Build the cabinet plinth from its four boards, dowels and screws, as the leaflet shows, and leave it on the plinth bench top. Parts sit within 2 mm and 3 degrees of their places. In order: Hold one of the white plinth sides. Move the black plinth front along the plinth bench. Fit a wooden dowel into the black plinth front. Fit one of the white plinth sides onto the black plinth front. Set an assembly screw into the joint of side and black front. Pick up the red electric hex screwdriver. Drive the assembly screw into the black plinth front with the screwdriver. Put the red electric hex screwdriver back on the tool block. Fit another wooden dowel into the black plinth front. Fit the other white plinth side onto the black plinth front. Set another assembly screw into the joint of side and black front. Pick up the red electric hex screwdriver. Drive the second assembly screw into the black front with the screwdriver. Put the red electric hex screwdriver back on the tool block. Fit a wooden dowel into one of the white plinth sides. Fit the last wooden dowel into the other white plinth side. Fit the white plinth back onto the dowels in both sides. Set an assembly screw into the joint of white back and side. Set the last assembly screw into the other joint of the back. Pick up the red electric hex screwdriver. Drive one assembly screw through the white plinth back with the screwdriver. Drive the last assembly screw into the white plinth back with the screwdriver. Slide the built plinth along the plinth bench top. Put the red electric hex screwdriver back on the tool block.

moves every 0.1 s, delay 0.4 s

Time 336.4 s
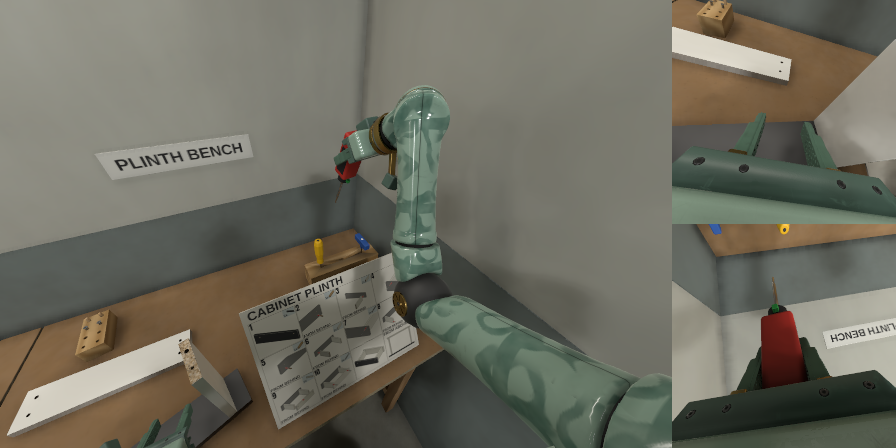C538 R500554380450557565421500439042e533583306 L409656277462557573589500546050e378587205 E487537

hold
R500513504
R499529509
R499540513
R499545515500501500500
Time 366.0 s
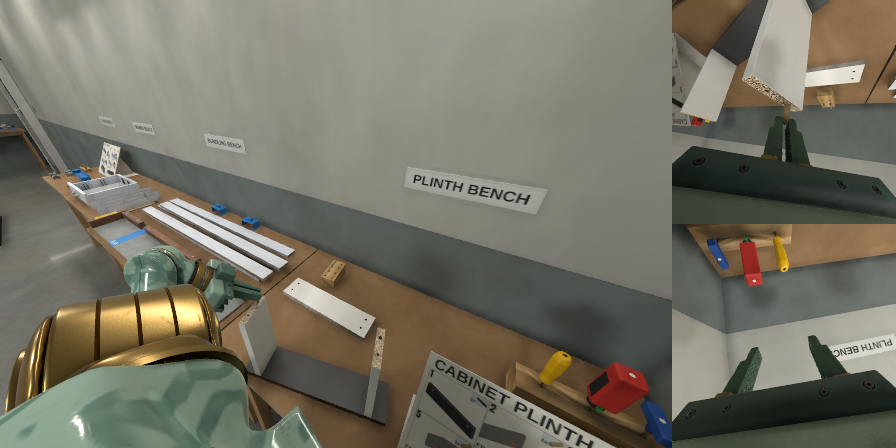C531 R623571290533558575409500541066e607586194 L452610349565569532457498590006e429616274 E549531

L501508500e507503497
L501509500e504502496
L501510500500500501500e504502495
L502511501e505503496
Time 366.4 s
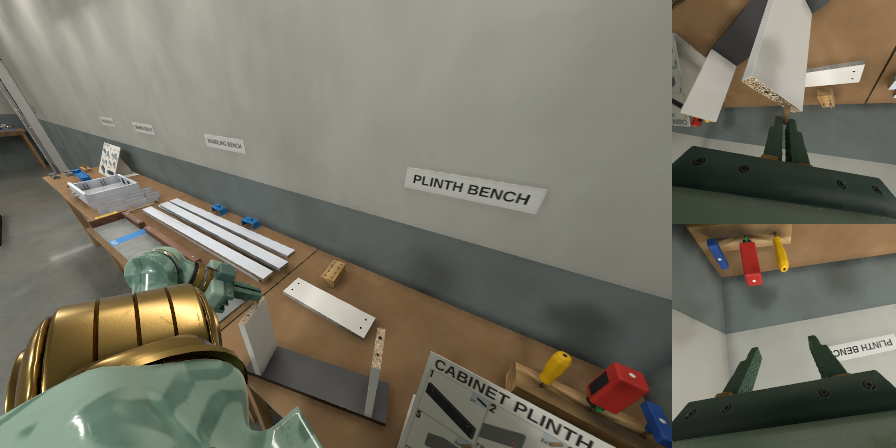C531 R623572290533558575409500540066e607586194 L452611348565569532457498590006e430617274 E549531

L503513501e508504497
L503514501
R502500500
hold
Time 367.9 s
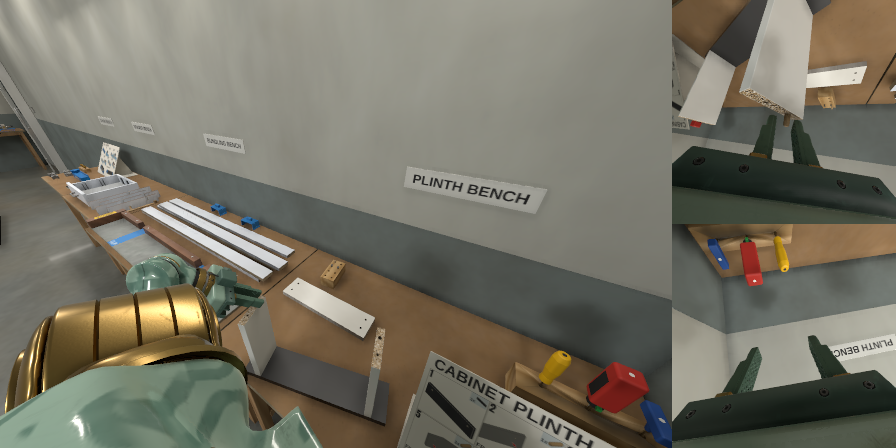C531 R623571290533558575409500541066e607586193 L452613348566568533457497590022e432618272 E549531

L501485499
L501484499
L501490500
hold
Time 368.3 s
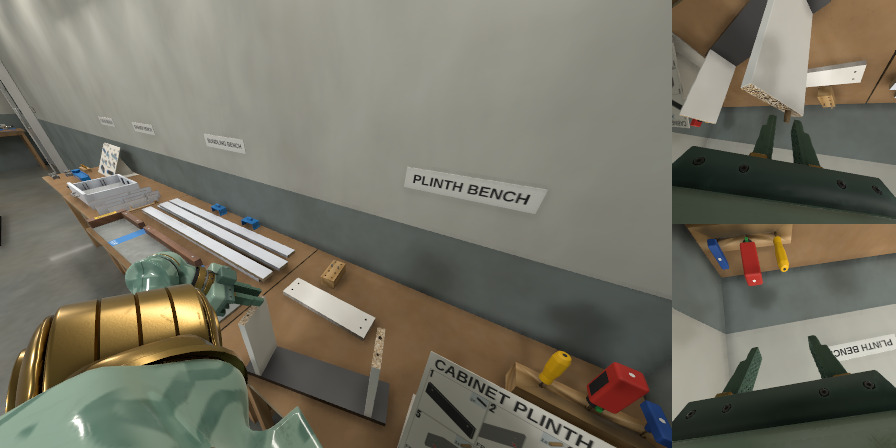C531 R623571290533558575409500541066e607586194 L452611348566568533458497590022e429616272 E549531

hold
hold
L501499499
L500497499500500501500
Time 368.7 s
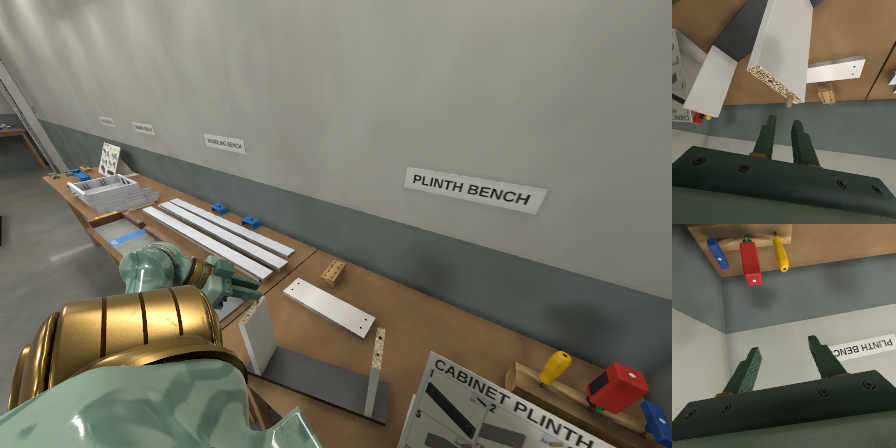C531 R623571290533558575409500541066e607586194 L452607348566568533457497590022e425614273 E549531

L499487499497500505500e480488509
L499474499494499510492e458472518
L498464498491498515500e441452526
L498461498490499517488e439436533
L501473499490499518500e453436534
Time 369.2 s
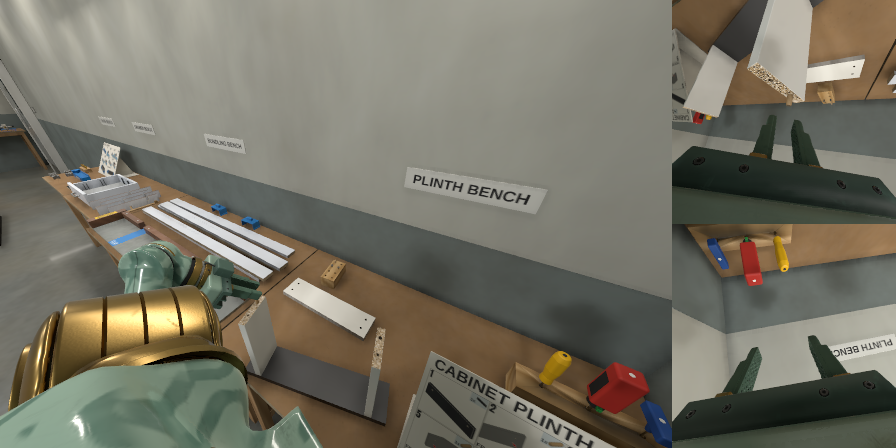C531 R624571290533558575409500541066e607586194 L452604348564570532457497590022e421612275 E549531

L503491500490499518494e471448531
L501518500490499517500
L499538499491500517500
L498541498492500515500
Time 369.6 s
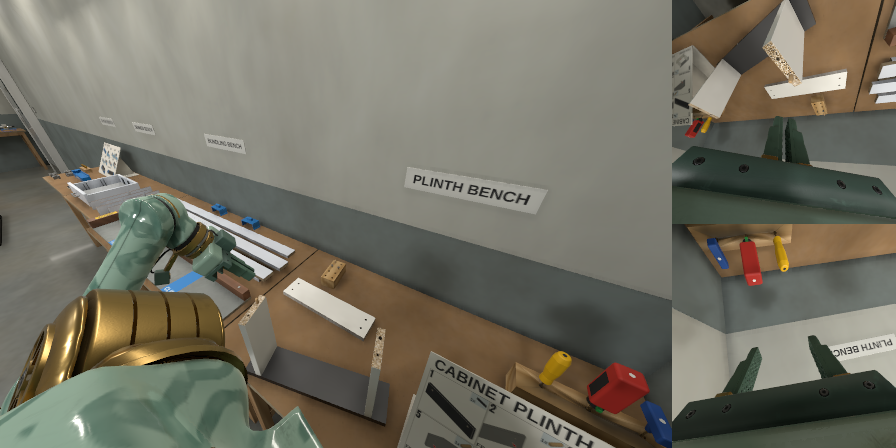C531 R624571290533558575409500541066e607586194 L451590348543588522456499590006e397588288 E549531

L498534497494500513500e502499508
L499519498497500508500
L500505499
hold
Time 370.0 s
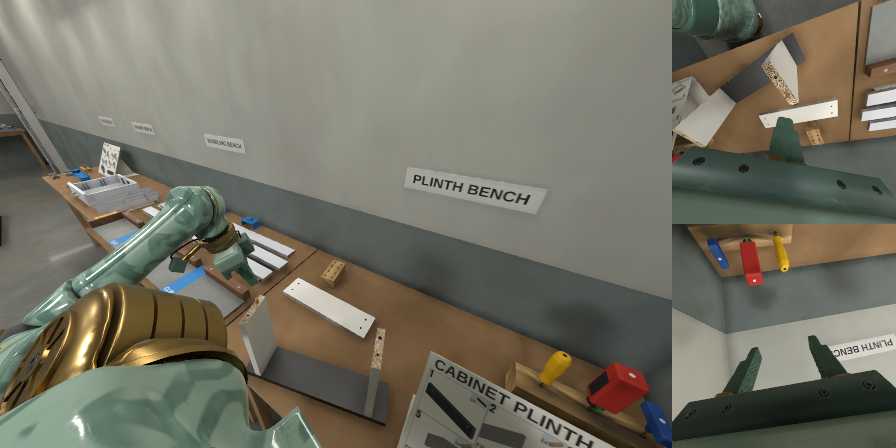C531 R624571290533558575409500541066e607586194 L451601348521597510455500589000e394579294 E549531

hold
L500502500
L500506500500500499500
L500507500
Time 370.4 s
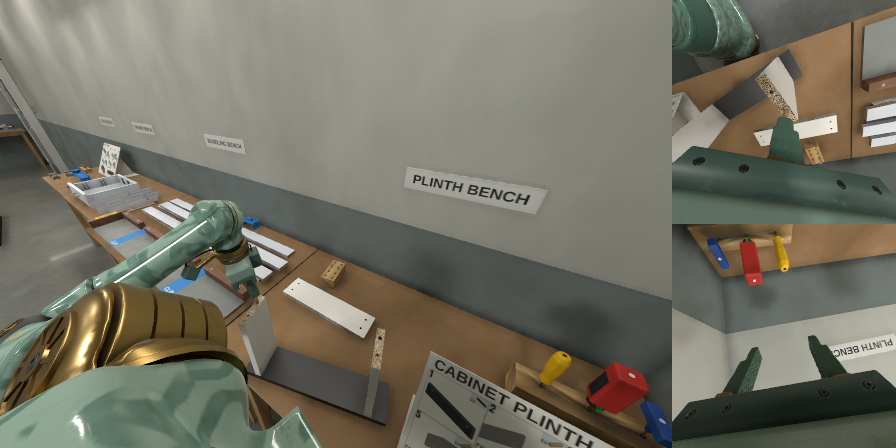C531 R623572290533558575409500541066e607586194 L450608347512599506455500589000e395579297 E549531

L500506499
L500503499
L500501499
hold
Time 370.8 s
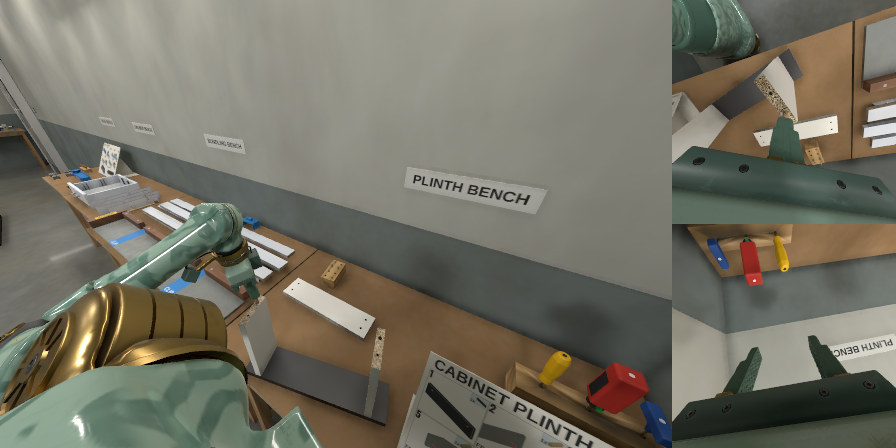C531 R623572290533558575409500541066e607586194 L450610348513599506455500589000e395581295 E549531

hold
L500502500
L500505500
L501506499
L501507499
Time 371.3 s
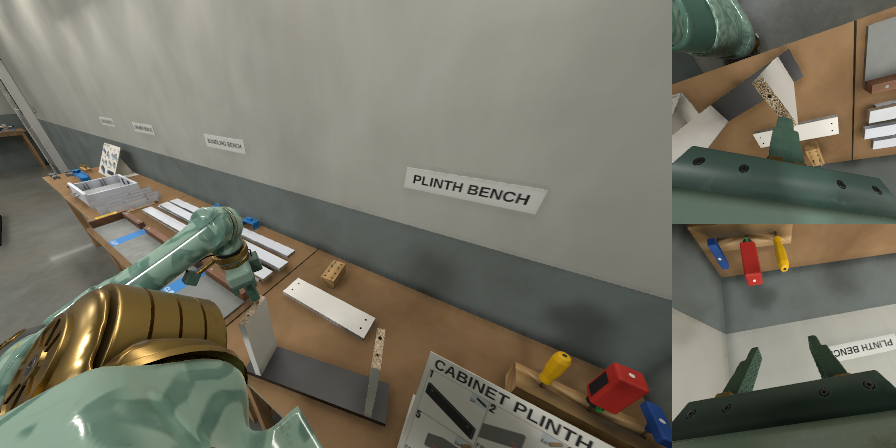C531 R623572290533558575409500541066e607586194 L450611347513599506455500589000e395582294 E549531

L501510499
L501513499
L501515499
L501516499
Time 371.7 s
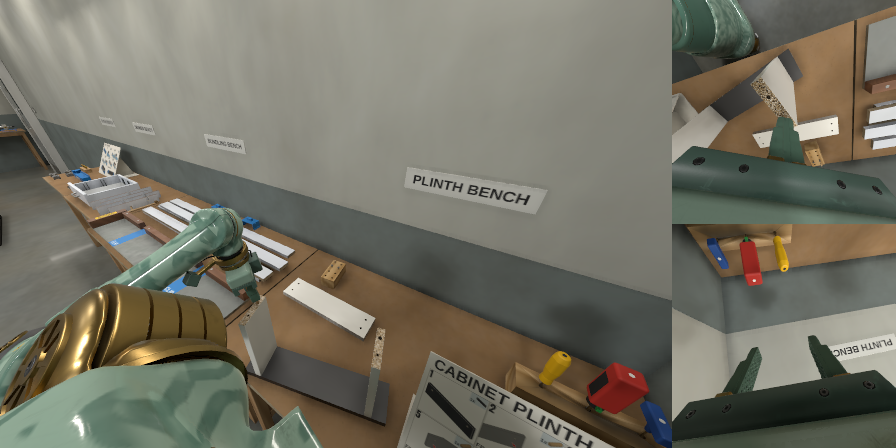C531 R623572290533558575409500540066e607586194 L450612348513599507455500589000e396583294 E549531

L502518500
L502519500
hold
R501501502 L501500501500500500510
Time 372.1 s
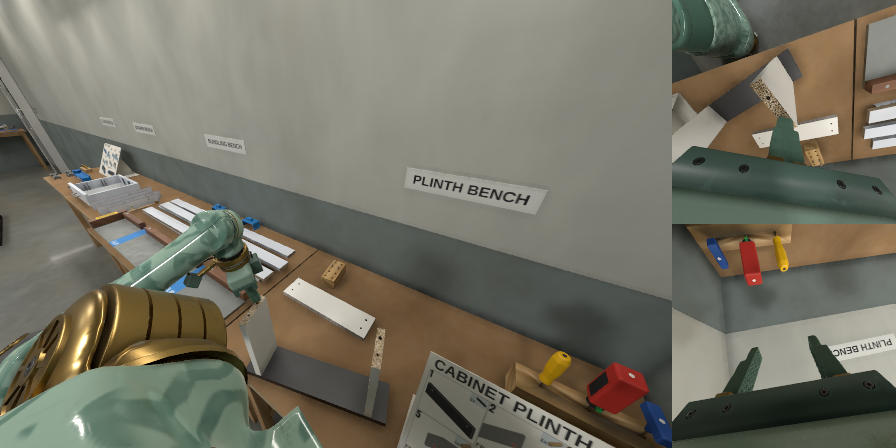C531 R623572290533557575409500540066e607587194 L450613348513599507455499589000e396584294 E549531

L501500501500500500505
L502502501
hold
hold
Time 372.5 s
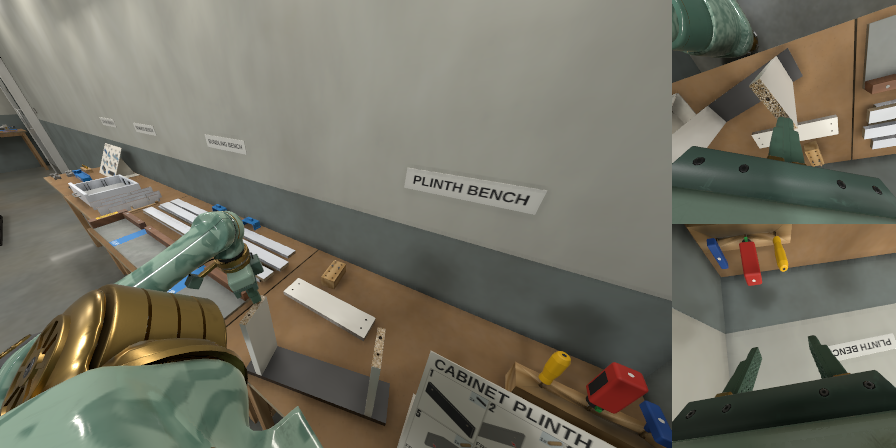C531 R623572290533557575409500540066e607587194 L450614348513599508455499589000e397584294 E549531

L499499500
L499495499
L498491498499500501510
L498487498499500501503
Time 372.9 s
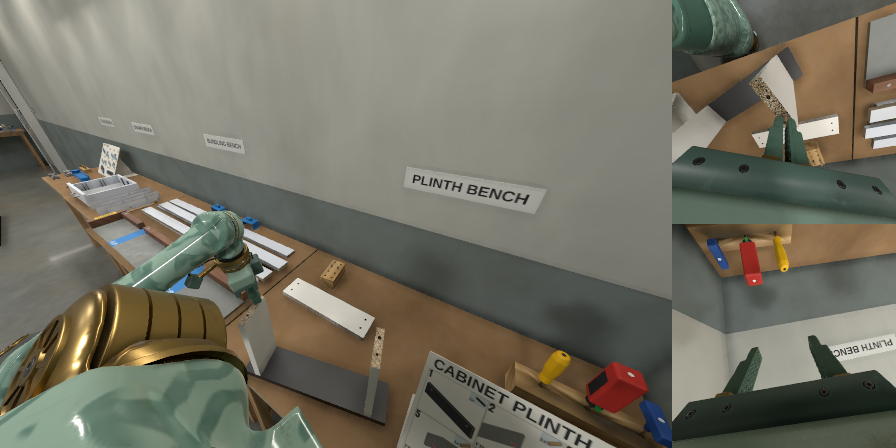C531 R623572290533558575409500540066e607586194 L450613348513599508455499589005e396584294 E549531

L499487498499500500507
R500500499 L500488499
L499489500
L500492500
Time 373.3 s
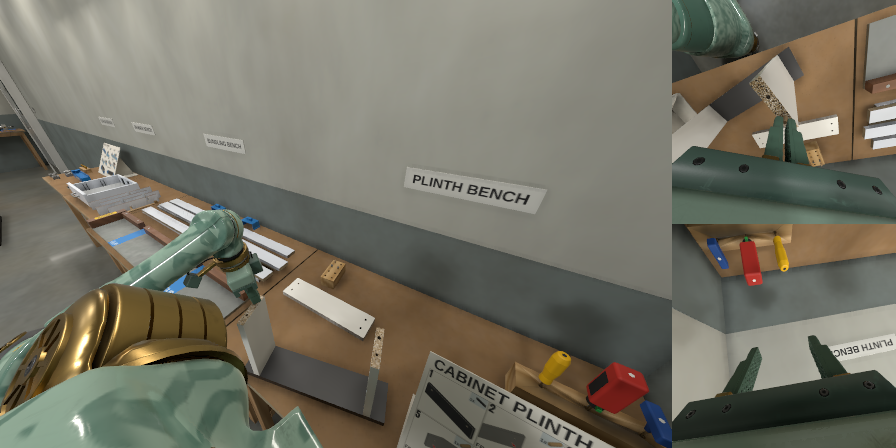C531 R623572290533558575409500541066e607586194 L449611348512599507455500589015e394580295 E549531

hold
hold
hold
hold
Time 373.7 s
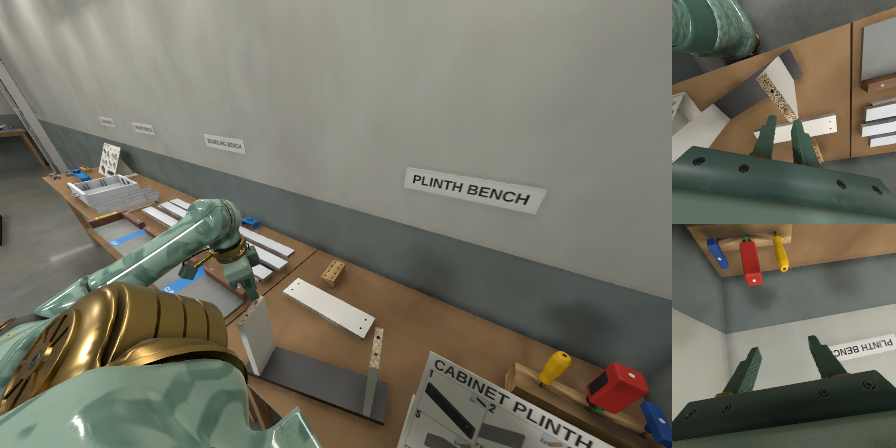C531 R623572290533558575409500541066e607586194 L449606348512599506455500589022e393577296 E549531

hold
hold
L499500499
L498500500
L498500500
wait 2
L507493507503496498500e504503506
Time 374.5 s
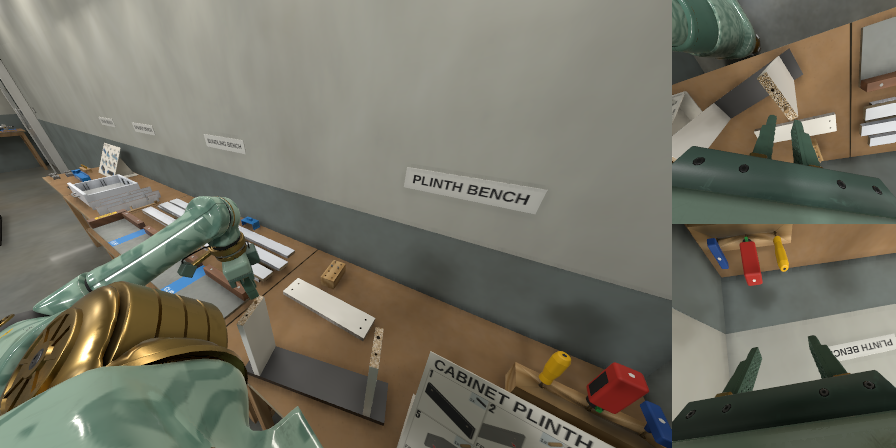C531 R623572290533558575409500541066e607586194 L449606347513599506455500589022e393577296 E549531

L515487515506492495500e507504512
L522488523507490493500e509506517
L526492528508488493500e512509520
L528494530510487492500e514510518
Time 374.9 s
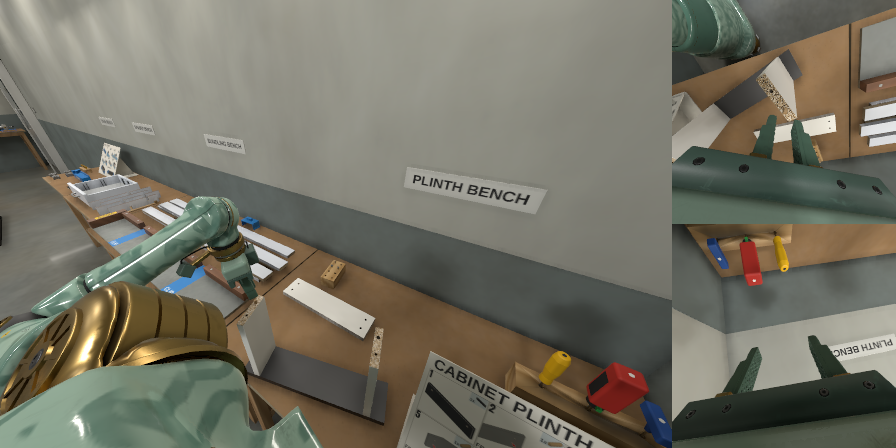C531 R623572290533558575409500541066e607586194 L449606348513599507454500589022e394577297 E549531

L528496531510487491500e514511516
L528497531510487491500e515511516
L528499530510487491500e516511515
L528502530510486491500e516512513
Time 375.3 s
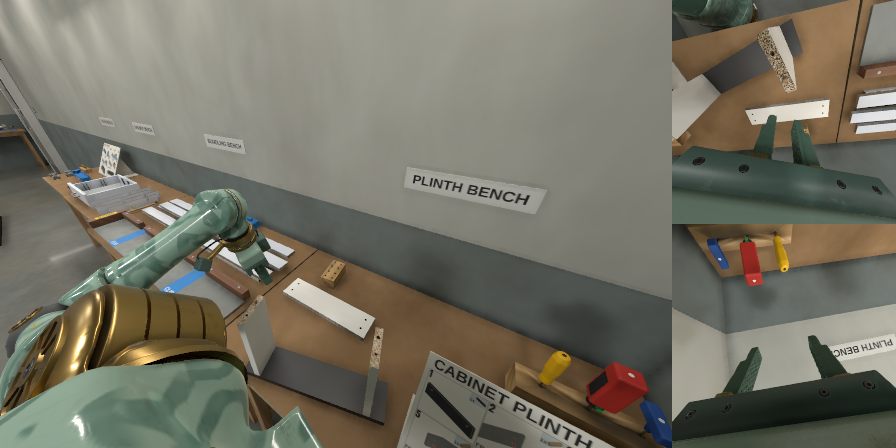C531 R623572290533558575409500541066e607586194 L457602357519596518442496581022e397579303 E549531

L526506529510486491500e517514510
L524512527510487491500e518519505
L521519524510487491500e519525497
L516525519510487491500e520531487
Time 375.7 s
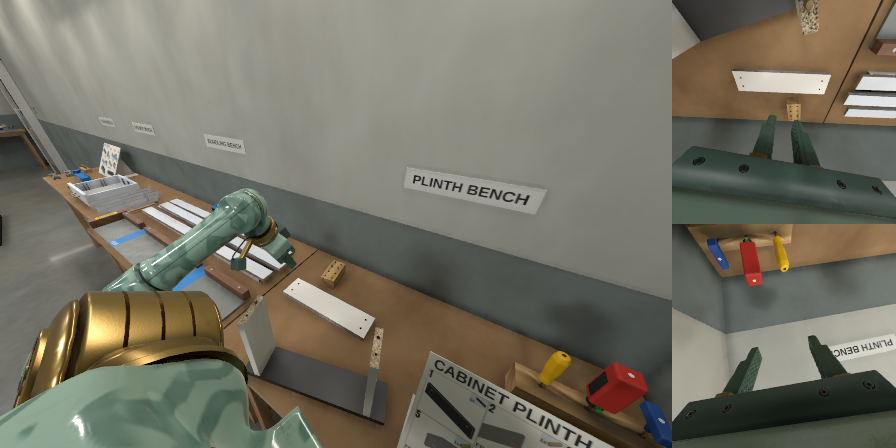C531 R623572290533558575409500541066e607586194 L469601371525590537426493567022e403583311 E549531

L512529514510487492500
L508529509509488492500
L505524506507491493500
L503514503504495496500
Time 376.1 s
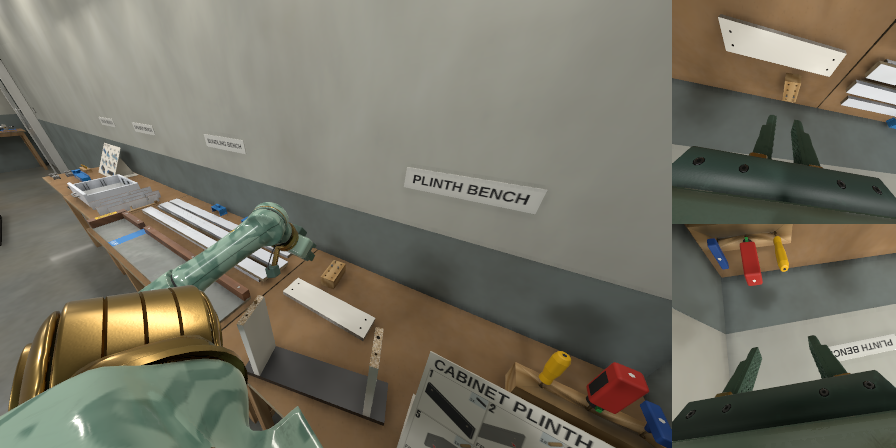C531 R623572290533558575409500541066e607586194 L480608384526578556412495548022e413594312 E549531

hold
L500501499
hold
hold
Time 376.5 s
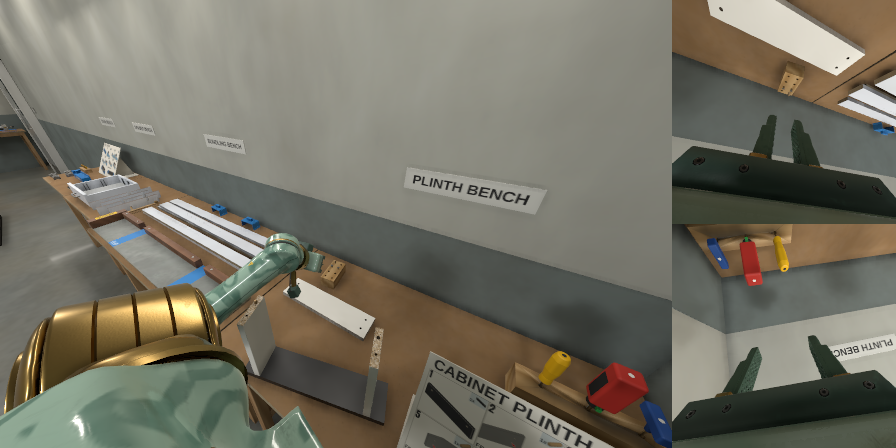C531 R623572290533558575409500541066e607587194 L483619388524569568406499534022e418603305 E549531

B499502499
B497505497
L499500500 B494508495
B491511492
B489514489
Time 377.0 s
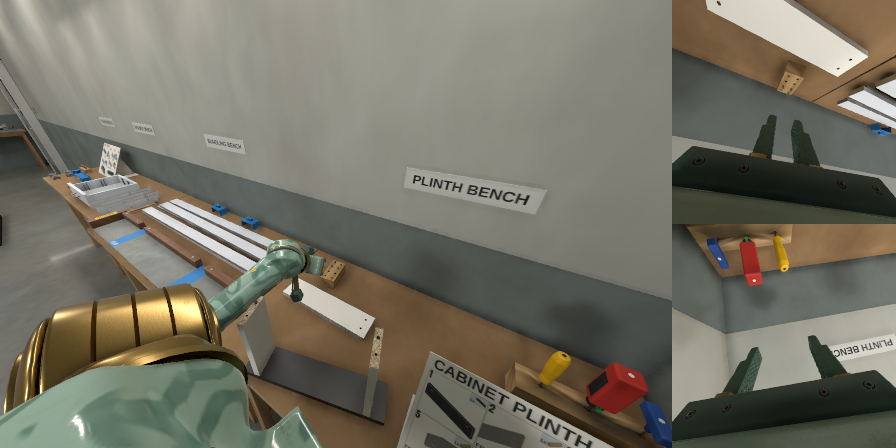C531 R623572290533558575409500541066e607587194 L484620388524568569405500533022e419604304 E549531

B487517487
B486520485
B484522483
B481525481
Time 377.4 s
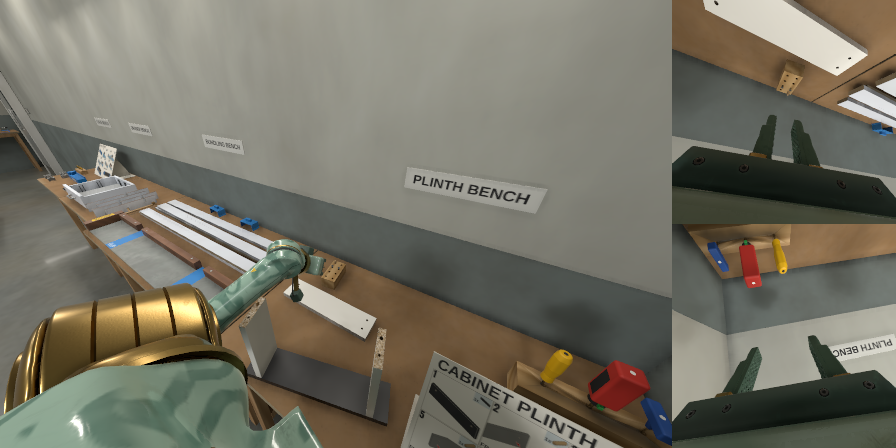C531 R623572290533558575409500541066e607587194 L483620388524568569405500533022e419604303 E549531

B479528479
B478530478
B477532476
B476534475
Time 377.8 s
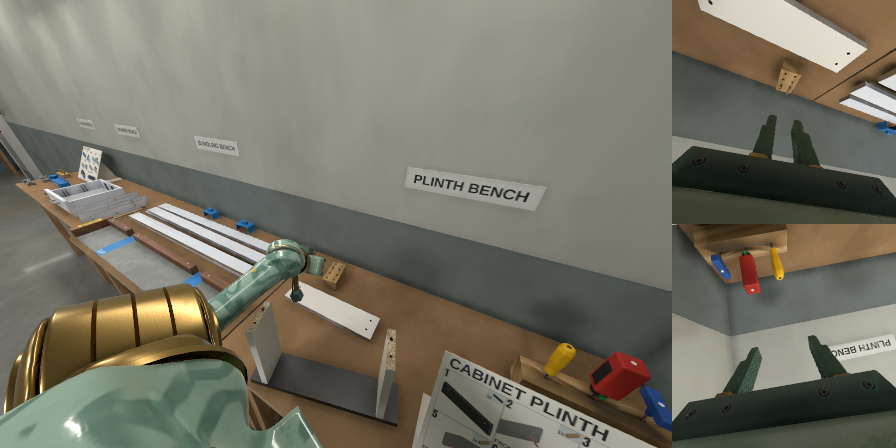C531 R623572290533558575409500541066e607587194 L483620388524568569405500533022e419604304 E549531

B475535474
B474536473
B473537472
B472538472
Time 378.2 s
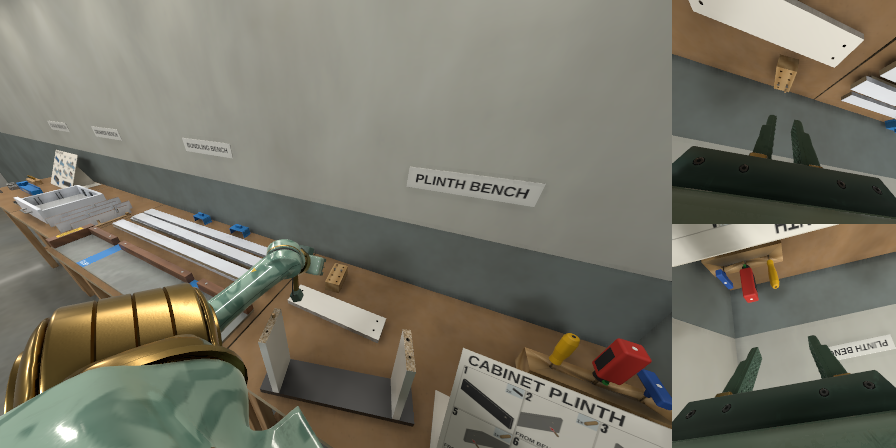C531 R623572290533558575409500541066e604587193 L483620388524568569405500533022e418604305 E549531

B472539471
B473539471
B473538471
B473537472
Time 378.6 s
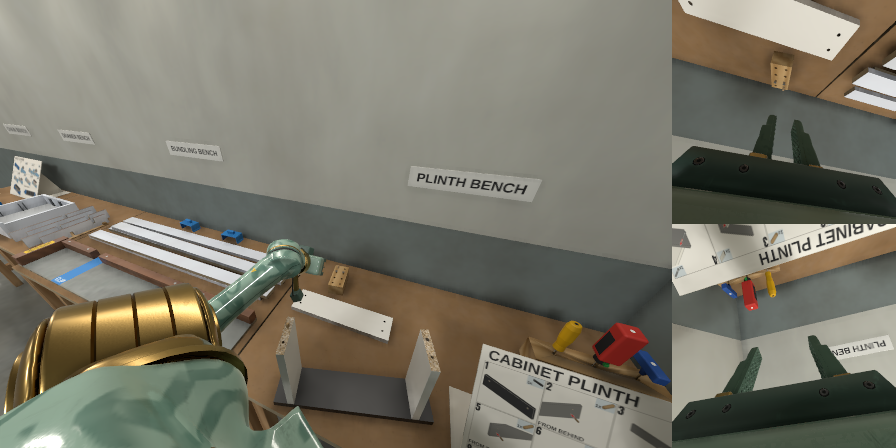C531 R623572290533558575409500541066e607587194 L483620388524568569405500533022e419604304 E549531

B473537473
B474536473
B475535474
B476533475
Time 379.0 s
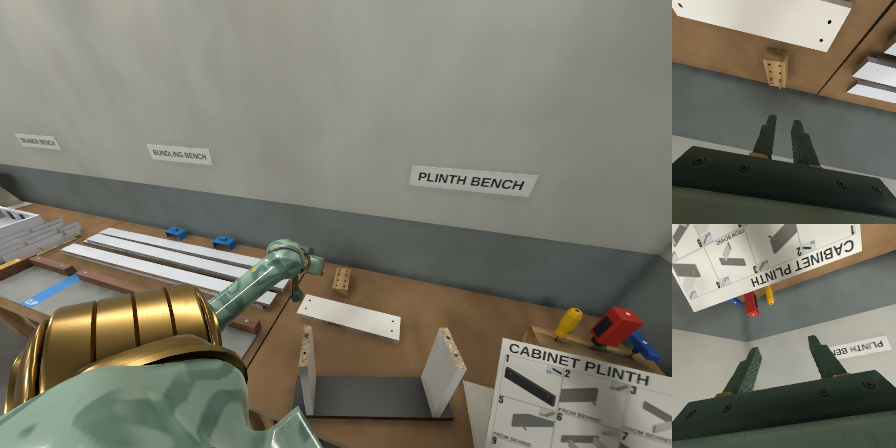C531 R623572290533558575409500541066e604587193 L484620388524568569405500533022e418604305 E549531

B477532477
B478529478
B480527479
B482525481
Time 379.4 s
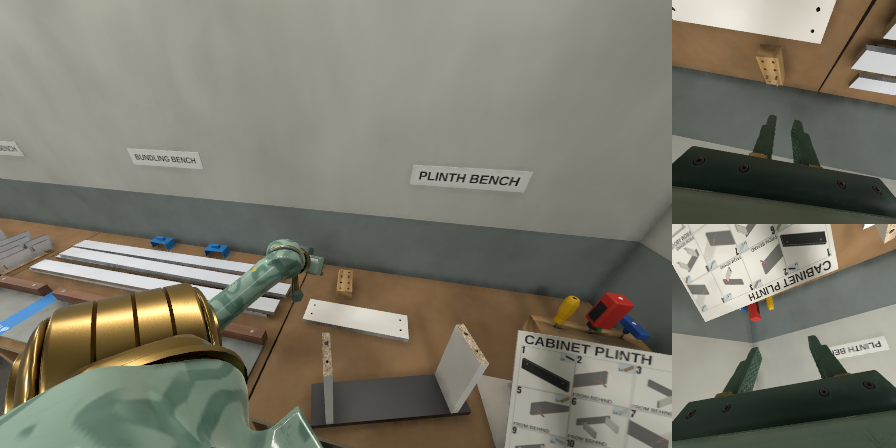C531 R623572290533558575409500541066e605587193 L484620388524568569405500533022e418604305 E549531

B484522484
B486519486
B488516488
B490514490
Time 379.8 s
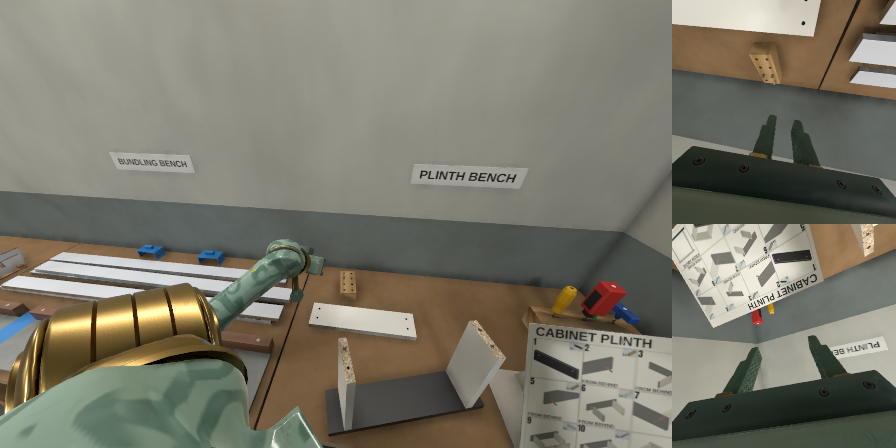C531 R623572290533558575409500541066e607587194 L484620388524568569405500533022e420604304 E549531

B492510492
B494507494
B497504497
hold
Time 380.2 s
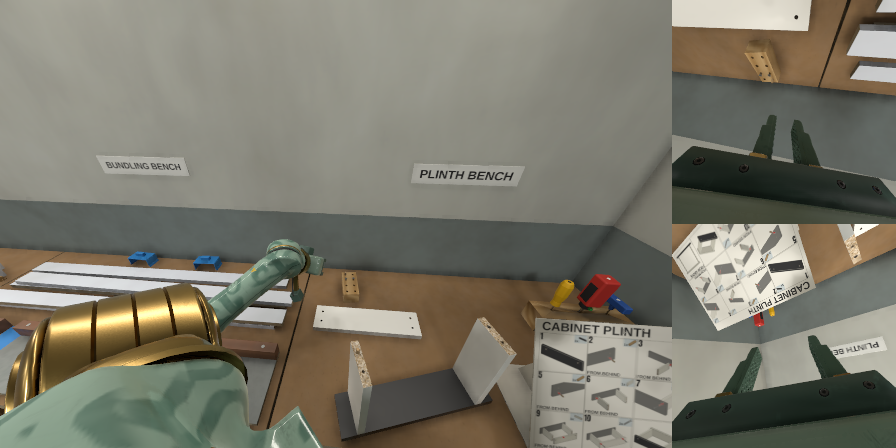C531 R623572290533558575409500541066e607587194 L484620388524568569405500533022e419604304 E549531

hold
L508507509501498499500
L516515519501495498500
L522521526501494498500
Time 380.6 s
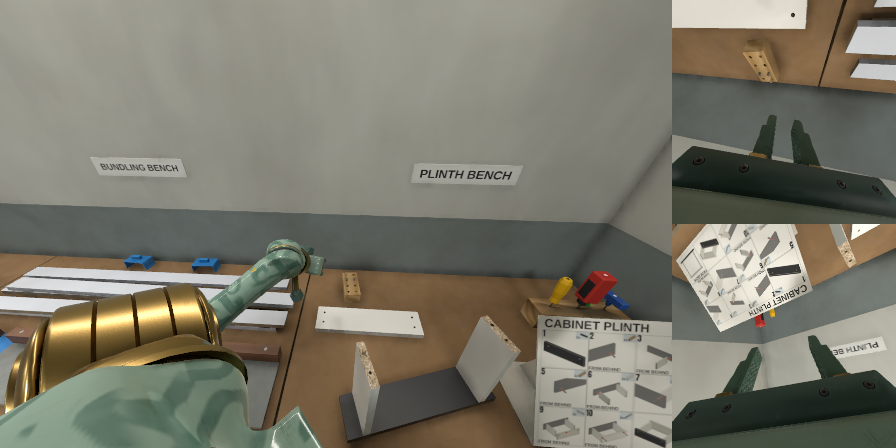C531 R623572290533558575409500541066e607587194 L484620388524568569405500533022e419604304 E549531

L525524530501495498500
L527525531501496498500
L527525530501498499497
L528526530500500500497
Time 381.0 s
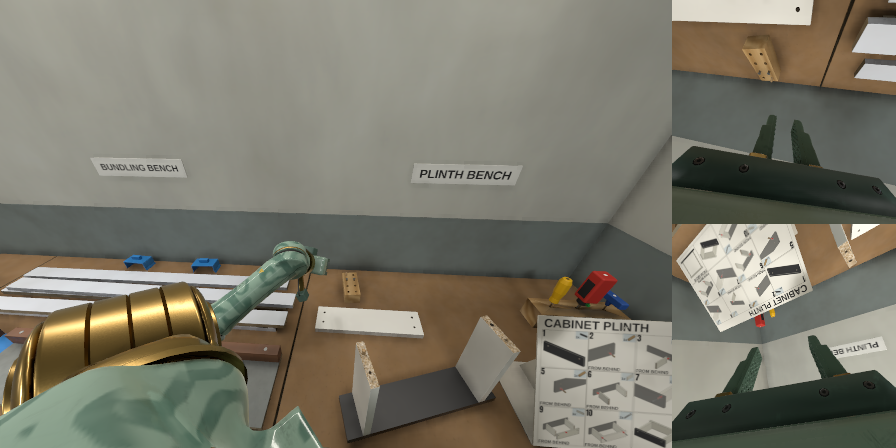C531 R623572290533558575409500541066e607587194 L488625394522567571404501528022e428608307 E549531

L528526530499502500500
L528526530499504501500
L528525529500505502500
L526522526500507502500
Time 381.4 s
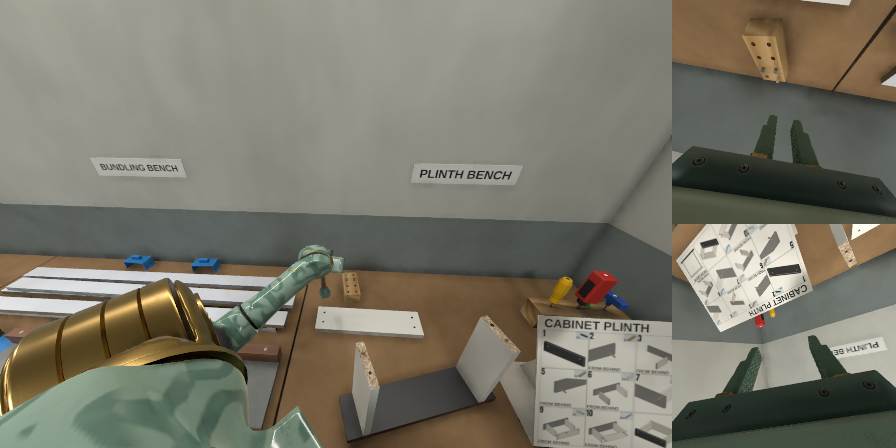C531 R623572290533558575409500541066e607587194 L497635405519566572403503523019e439610313 E549531

L521517520500507502500
L511509512500504501500
hold
hold
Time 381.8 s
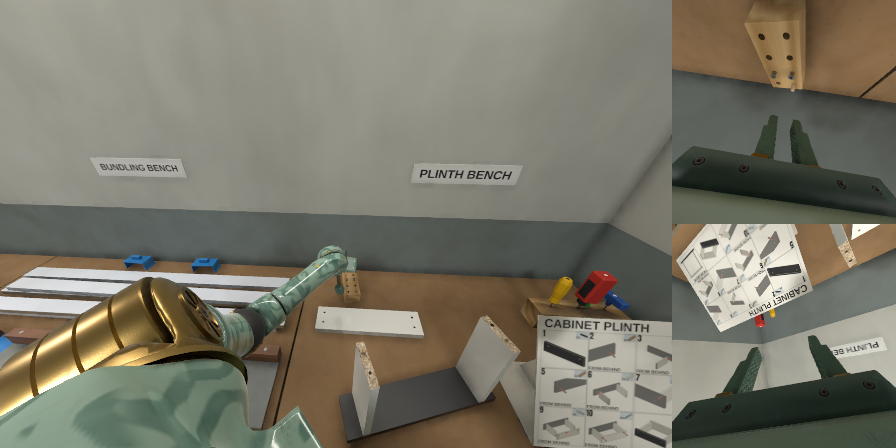C531 R623572290533558575409500541066e607587194 L509647419521568570404501527019e454607323 E549531

hold
L494507502
L489513504500500501500
L488515504500500502500
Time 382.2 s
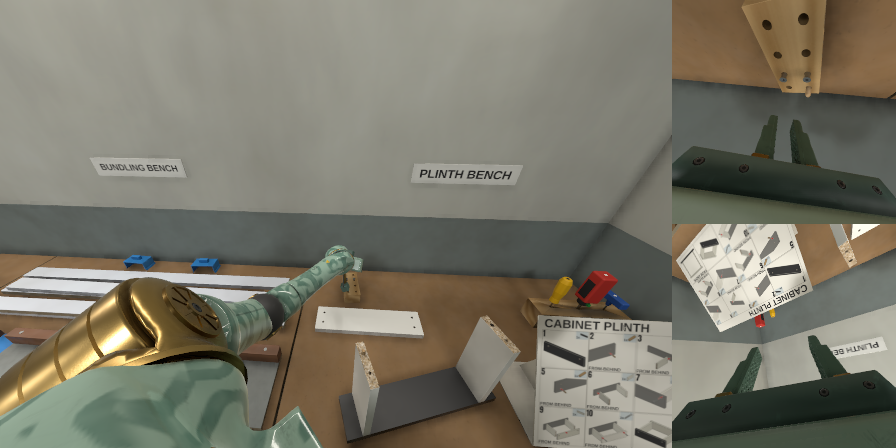C531 R623572290533558575409500541066e607587194 L515651424524568569406500533019e461603328 E549531

L489514503
L492512502
L496510501
L499508500
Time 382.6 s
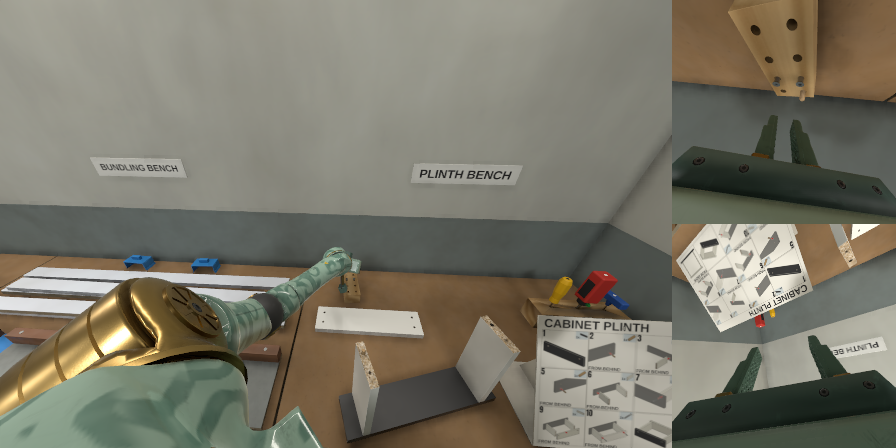C531 R623572290533558575409500541066e607587194 L511655426524569569406499533019e461602328 E549531

L500506499
L500506499
L499506500
hold
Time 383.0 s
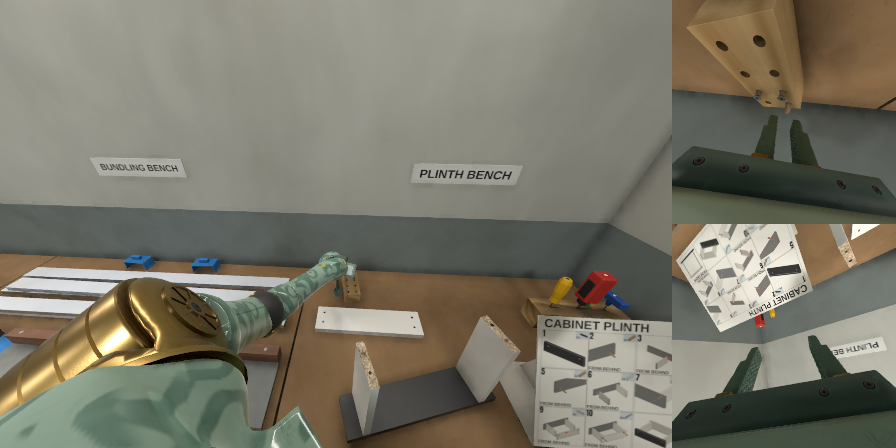C531 R623572290533558575409500541066e607587194 L509660426523569569406498533019e461602328 E549531

hold
hold
hold
L500500499500500501481
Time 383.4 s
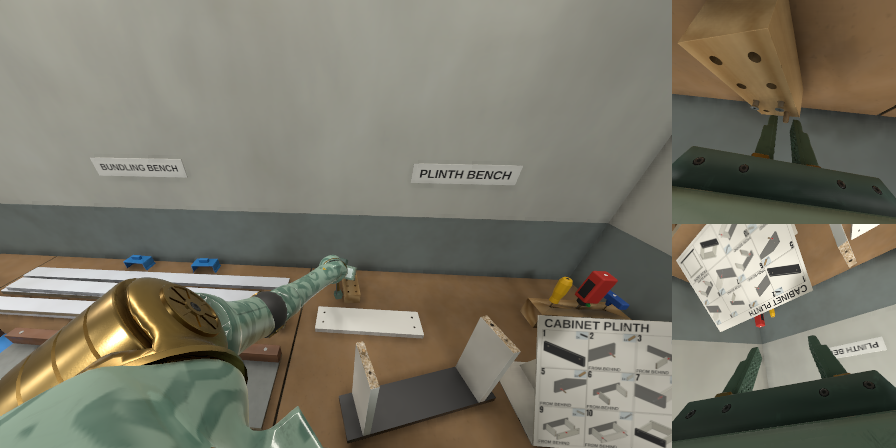C531 R623572290533558575409500541066e607587194 L508663426523569569406498533019e463602329 E549531

hold
hold
L500499500
L500498500
L500493500
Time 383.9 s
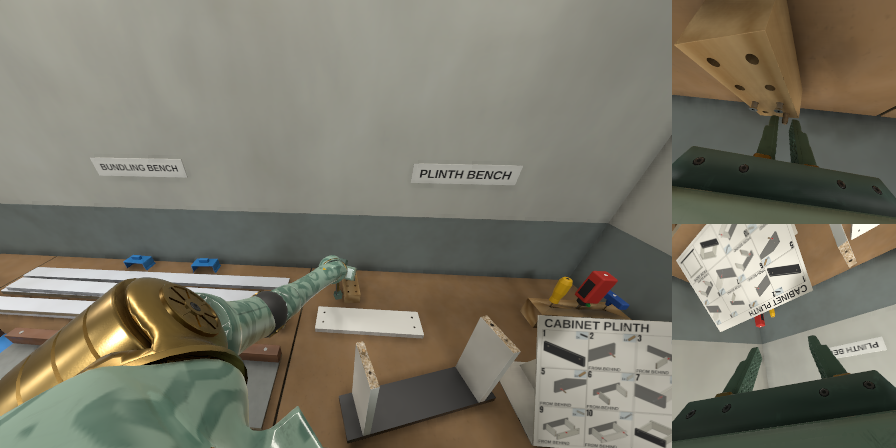C531 R623572290533558575409500541066e607587194 L508663426523569569406498533006e463602328 E549531

L499488500
L499486500
L500485500
L501485500
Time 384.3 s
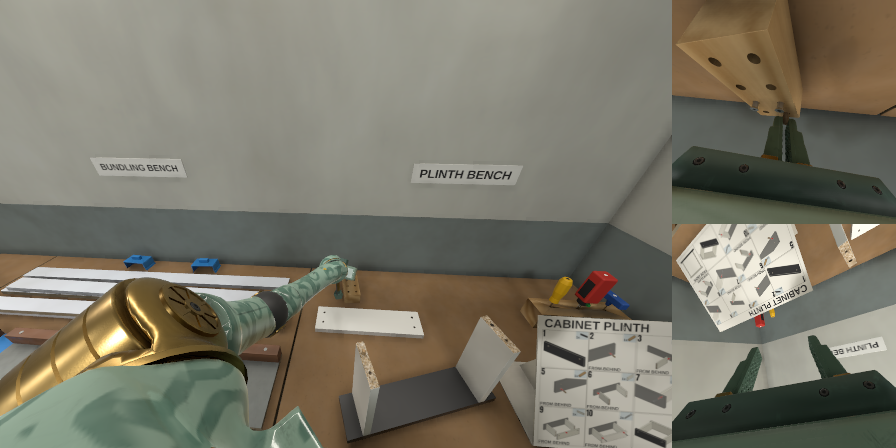C531 R623572290533558575409500541066e607587194 L509663426522569569406497533006e463602329 E549531

L500486499
L499491499
L499497500
hold
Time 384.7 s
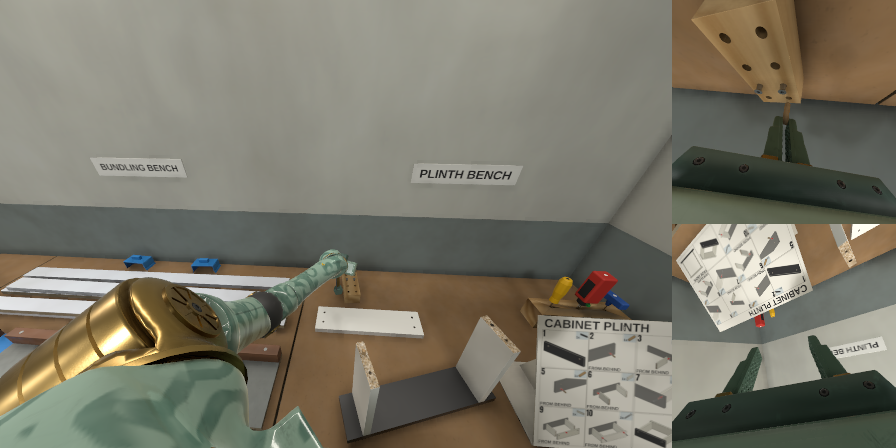C531 R623572290533558575409500541066e607587194 L509657426522569569406497533006e460602328 E549531

hold
hold
hold
L503484497500505499500
L507468493500510499500
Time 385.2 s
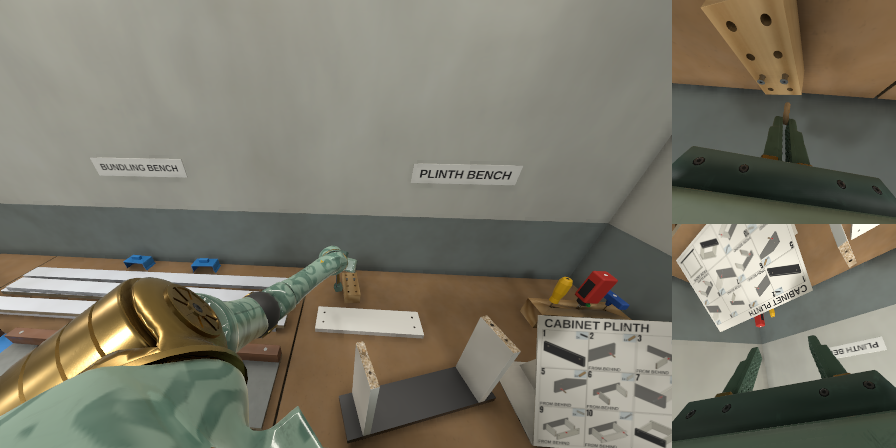C531 R623572290533558575409500541066e607587194 L509654426522569569406498533006e459602328 E549531

L509458489500513500500
L510452488500515500500
L512449487499516500500
L514450485499516500500
L516451482500516500500
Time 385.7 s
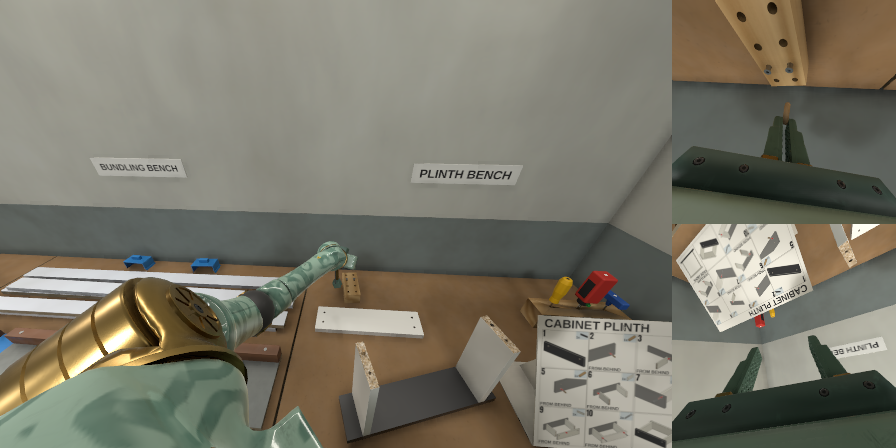C531 R623572290533558575409500541066e607587194 L511645424529569566409498542006e452600329 E549531

L518453478500516500500
L522458474500516500500
L527463470500517499500
L531471465500517499500
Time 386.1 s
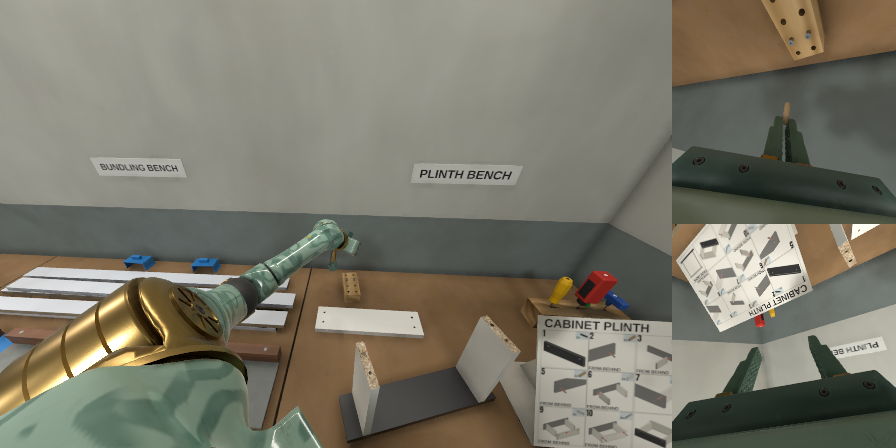C531 R623572290533558575409500541066e607587194 L516623419543569558421498561006e444593334 E549531

L533476461500516500500
L535482459500516500500
L536486458500516499500
L536491458500516499500
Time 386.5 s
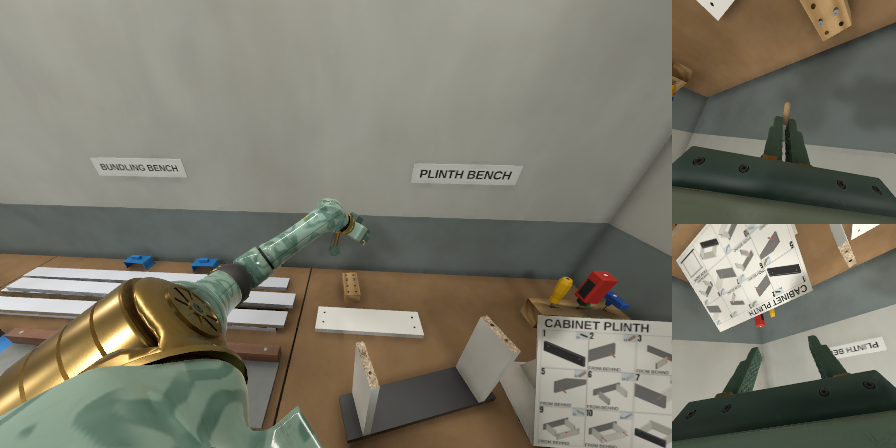C531 R623572290533558575409500541066e607587194 L527606407556569546438498578006e443588337 E549531

L535494458499516500500
L536497457499516500500
L536498457500516500500
L535499458501516499500e526507497
